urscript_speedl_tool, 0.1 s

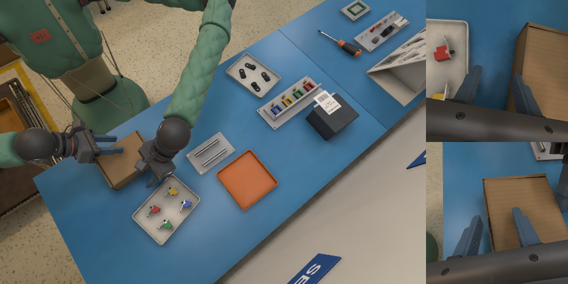R -288 723 269, 68 68 28, 58 -26 -77, 45. L -188 737 166, -50 79 -36, -60 -1 80, 45. Base. Camera 1692, 3 93 36, 100 -3 0

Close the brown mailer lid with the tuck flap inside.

speedl(in_tool([-0.012, -0.011, 0.015, 0.00, 0.00, 0.00]), a=5) # right
rq_move(152) # right
speedl(in_tool([0.000, 0.000, 0.000, 0.00, 0.00, 0.00]), a=5) # left
rq_move(151) # left
set_base([0.000, 0.000, 0.00])
